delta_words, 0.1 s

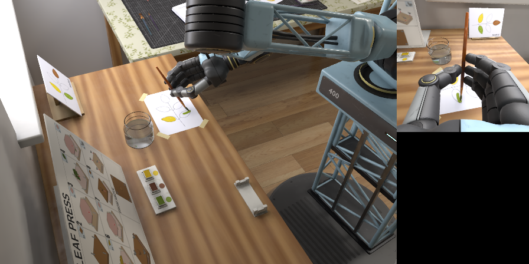R -63 808 989, -88 42 -21, -23 0 97, 4, tips 0 -14 176, 30 13 178, 0 13 178, -30 13 177. Camera 910, 1 71 70, 100 -1 0

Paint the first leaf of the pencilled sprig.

R left 7 near 3 tipaway 0 close 4t500510496i500495498m500494497r500495498
